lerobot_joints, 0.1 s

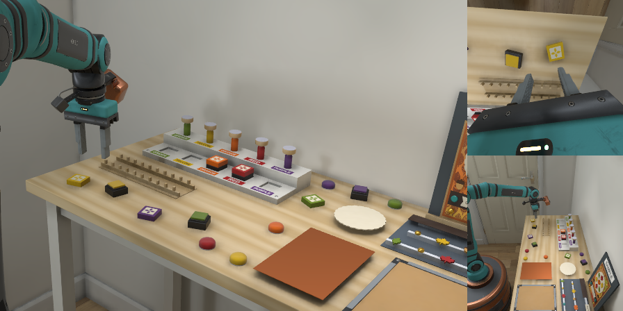R joints -31 2 106 -1 70 18, 591 311 879, 4 0 -100, -23 97 -1, 50. Base. Camera -275 -630 1380, 78 51 -37, 56 -83 5
{"j1.pos": -30.8, "j2.pos": 2.2, "j3.pos": 105.9, "j4.pos": -1.2, "j5.pos": 69.6, "j6.pos": 18.0, "grip.pos": 46, "forward.pos": 0.0, "left.pos": 0.0, "turn_left.pos": 0.0}

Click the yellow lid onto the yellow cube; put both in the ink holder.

{"j1.pos": -33.7, "j2.pos": 1.7, "j3.pos": 109.0, "j4.pos": -0.7, "j5.pos": 67.1, "j6.pos": 18.9, "grip.pos": 46, "forward.pos": 0.0, "left.pos": 0.0, "turn_left.pos": 0.0}
